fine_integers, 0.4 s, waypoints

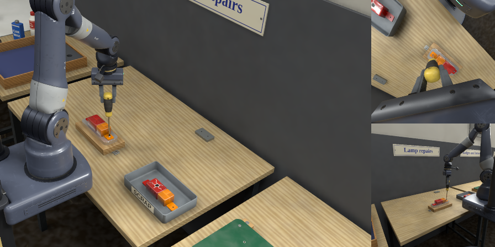R 364 138 229, 0 1 -100, -83 56 0, 31. Base. Camera -383 -1091 1136, 56 60 -57, 76 -64 8
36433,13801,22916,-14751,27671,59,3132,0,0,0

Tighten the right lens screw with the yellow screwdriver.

36414,14022,22679,-498,31433,86,2186,-22,-24,-1
